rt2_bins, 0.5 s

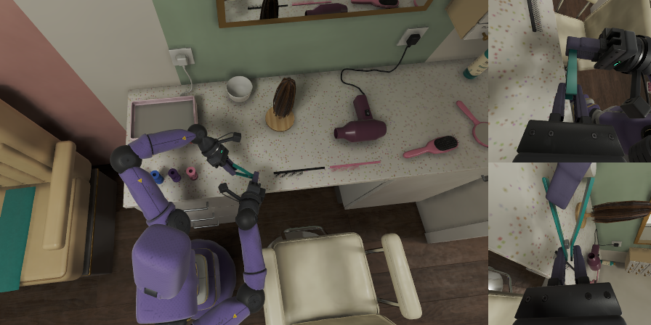R 342 311 98, 27 86 -43, 25 37 90, 12. L 268 341 111, 56 -51 -65, -27 -86 44, 13. Camera 272 21 1018, 4 35 -93, 99 -11 0

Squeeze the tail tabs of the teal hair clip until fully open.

0 129 129 129 128 128 128 79 128 129 128 128 127 128 255
